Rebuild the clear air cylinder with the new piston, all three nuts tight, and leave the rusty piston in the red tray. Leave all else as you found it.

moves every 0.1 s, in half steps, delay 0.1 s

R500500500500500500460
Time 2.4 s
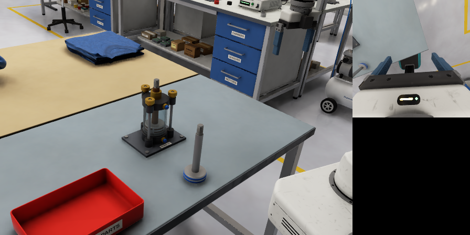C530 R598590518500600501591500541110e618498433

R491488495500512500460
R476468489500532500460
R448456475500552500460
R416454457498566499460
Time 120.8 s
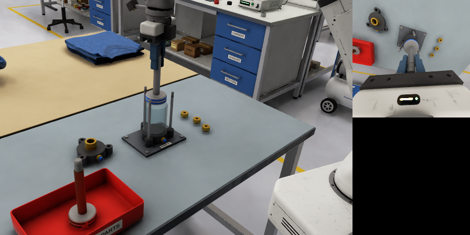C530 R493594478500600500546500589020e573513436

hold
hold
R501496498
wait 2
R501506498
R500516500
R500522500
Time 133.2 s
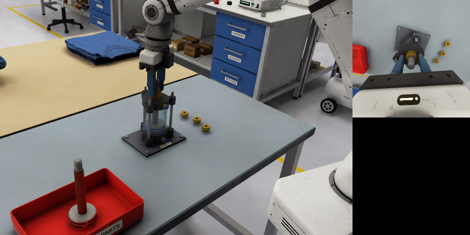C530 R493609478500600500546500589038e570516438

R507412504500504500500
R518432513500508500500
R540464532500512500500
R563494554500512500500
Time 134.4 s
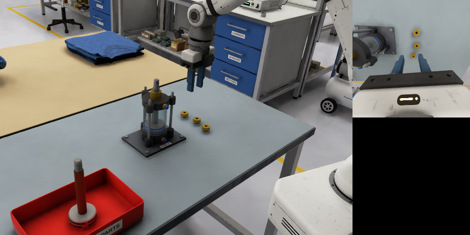C530 R526629505499600500567501575038e581515451

R519610515501512498500
R508588507500510500500
R503554502
R503522499502502501500
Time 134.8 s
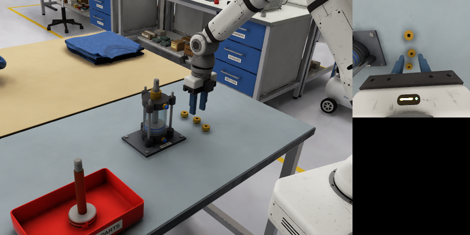C530 R527645507500600499571501571038e575522459

R500504500
R500498500
hold
hold
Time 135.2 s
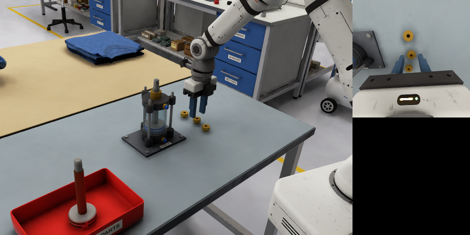C530 R527645507500600500571500571038e575522459

R500514500
R501530498
R501534498
R501526498
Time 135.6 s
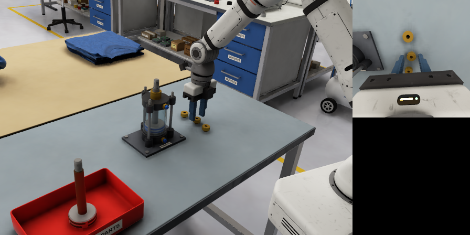C530 R528650507500600500571500571038e574524460

R500516500500502500500
R500510500
hold
hold
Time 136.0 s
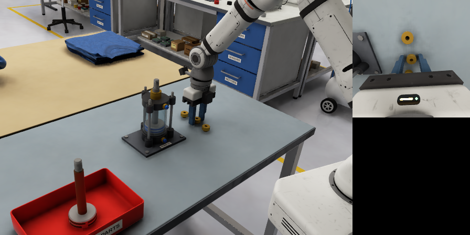C530 R528652507500600500571500570038e573526461

R500500500500500500462
hold
hold
hold
hold
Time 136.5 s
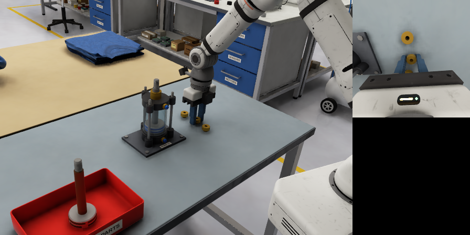C530 R528652507500600500571500570025e573526461

hold
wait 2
R500476500500494500500
R500450500500484500500
R499428497500450500500
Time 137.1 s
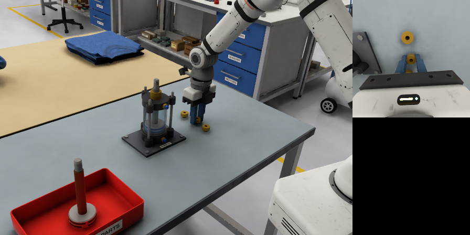C530 R527650507500600500569500572025e574524460

R499422495500416500500
R493420492500394500500
R490420490500386500500
R486422485500384500500
